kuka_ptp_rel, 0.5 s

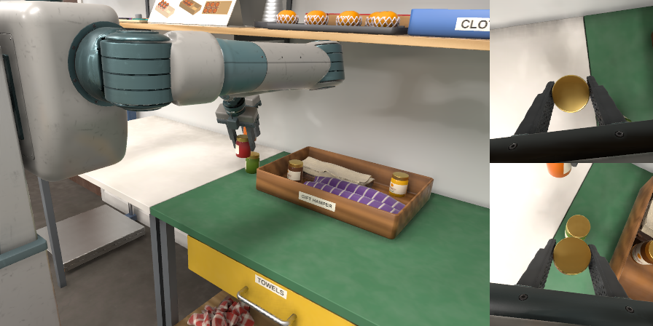R joints 89 16 -106 100 55 -65 -101, 682 35 118, 48 15 -86, 30 -95 0, 51. L joints 84 19 -94 64 71 -67 -130, 842 132 115, 38 0 -93, 0 -100 0, 51. Torso joints 715. Base. Camera -284 -737 529, 73 58 -36, 63 -78 3

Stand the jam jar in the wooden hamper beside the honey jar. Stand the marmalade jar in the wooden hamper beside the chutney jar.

R: PTP_REL {A1 1.43, A2 9.85, A3 -0.84, A4 2.20, A5 1.05, A6 1.75, A7 -2.63}
R: GRIP(45.2)
L: PTP_REL {A1 0.58, A2 -1.80, A3 0.03, A4 4.26, A5 -1.40, A6 -2.13, A7 5.24}
L: GRIP(45.4)
SET_torso({t1 -1.9})
